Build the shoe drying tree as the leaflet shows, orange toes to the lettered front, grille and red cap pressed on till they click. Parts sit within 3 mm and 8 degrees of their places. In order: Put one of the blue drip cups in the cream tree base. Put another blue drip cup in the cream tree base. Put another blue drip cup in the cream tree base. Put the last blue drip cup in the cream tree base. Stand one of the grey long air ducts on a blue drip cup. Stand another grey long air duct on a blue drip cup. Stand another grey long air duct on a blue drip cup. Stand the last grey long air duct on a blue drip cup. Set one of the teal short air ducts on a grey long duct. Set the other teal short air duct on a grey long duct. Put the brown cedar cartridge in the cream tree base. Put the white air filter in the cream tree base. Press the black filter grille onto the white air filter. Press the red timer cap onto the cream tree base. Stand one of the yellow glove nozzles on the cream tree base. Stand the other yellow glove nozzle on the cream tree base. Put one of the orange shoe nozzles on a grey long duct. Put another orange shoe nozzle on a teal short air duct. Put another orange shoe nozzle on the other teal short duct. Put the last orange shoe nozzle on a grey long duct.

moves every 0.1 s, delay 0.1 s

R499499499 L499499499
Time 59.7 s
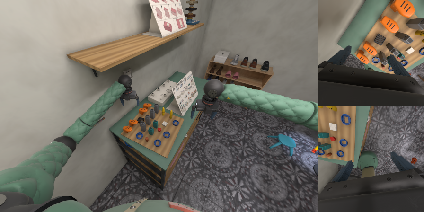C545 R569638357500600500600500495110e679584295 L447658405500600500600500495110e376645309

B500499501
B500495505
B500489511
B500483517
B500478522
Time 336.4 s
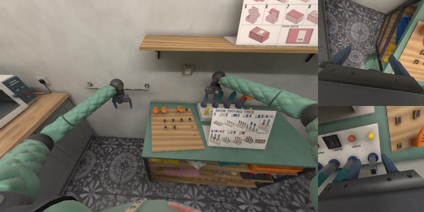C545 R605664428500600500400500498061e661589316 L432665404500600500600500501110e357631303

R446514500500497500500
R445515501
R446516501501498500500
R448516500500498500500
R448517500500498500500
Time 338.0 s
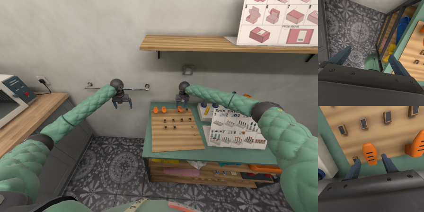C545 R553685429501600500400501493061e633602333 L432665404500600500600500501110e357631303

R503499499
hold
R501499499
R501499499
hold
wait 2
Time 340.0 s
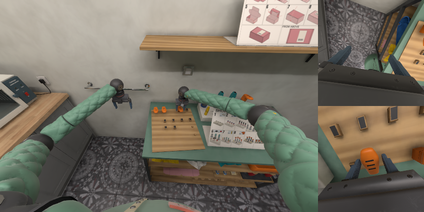C545 R554696428501600500400501493061e631607332 L432665404500600500600500501110e357631303

hold
hold
hold
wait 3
R501484499
R503470499
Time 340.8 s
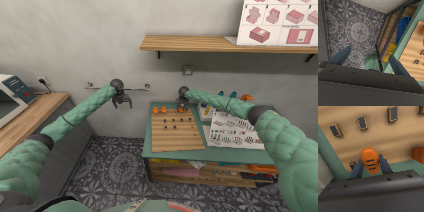C545 R554695428500600500400500493044e632607332 L432665404500600500600500501110e357631303

R512464499
R522465498500501500500e511483500
R534465498500502500500
R541464499500502500500
R544466499500502500500
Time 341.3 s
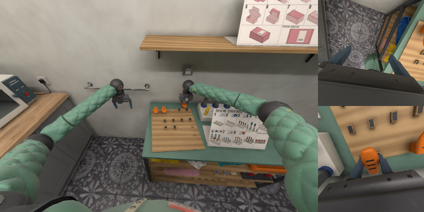C545 R564677428500600500400500494044e644597329 L432665404500600500600500501110e358631303

R544466500500502500500
R545467500499502500500
R544468499499502500500
R545467499500502500500
R545468499500502500500
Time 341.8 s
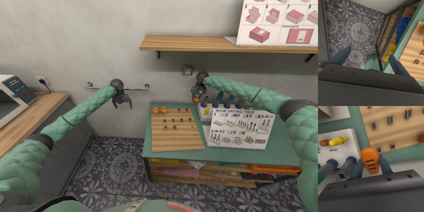C545 R587660429500600500400500498044e656588321 L432665404500600500600500501110e357631303

R544468499500502500500
R544468499500502500500
R544469499500502500500
R544469499500502500500
R546470499500502500500
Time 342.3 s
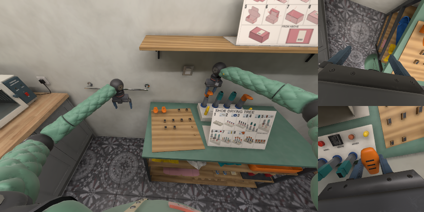C545 R611644430500600500400500502044e666580313 L432665404500600500600500501110e357631303

R547473498
R549478499500501499500e505489496
R551482501e503490498
R553488501
R551494501
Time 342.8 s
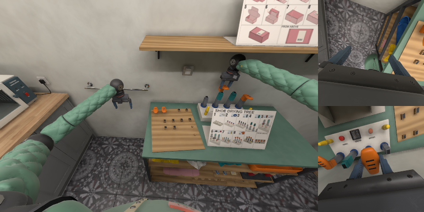C545 R638633430500600500400500504044e672574307 L432665404500600500600500501110e357632303

R553498502
R549501502
R540505501
R531508501
R518509500
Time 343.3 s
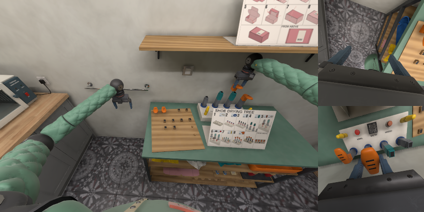C545 R663635432500600500400500504044e673574304 L431665404500600500600500501110e356631303

R506507499
R501503499
hold
hold
hold
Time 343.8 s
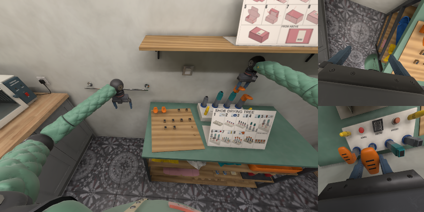C545 R667638432500600500400500504044e673575304 L431665404500600500600500501110e356631303

hold
hold
R497497498
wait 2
R498498499
hold
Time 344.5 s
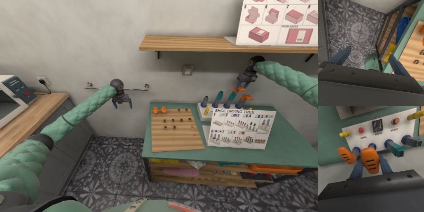C545 R666638432500600500400500504044e673575304 L431665404500600500600500501110e356631303

hold
hold
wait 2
R499498498499501501500
R499500498497501502500
R498502498496500503500
